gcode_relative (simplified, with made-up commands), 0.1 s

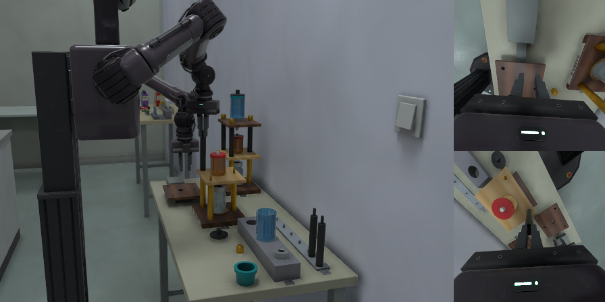R 372 119 304, 0 1 -100, -87 49 1, 7. L 343 348 111, 0 0 -100, 100 1 0, 22. Base. Camera 55 -1368 602, 26 94 -23, 97 -26 1

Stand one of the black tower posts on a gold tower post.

T1 G91 G1 X-0.5 Y-0.2 Z0.2 A0.0 B0.0 C0.0 S24.0
T2 G91 G1 X-0.7 Y-0.4 Z0.5
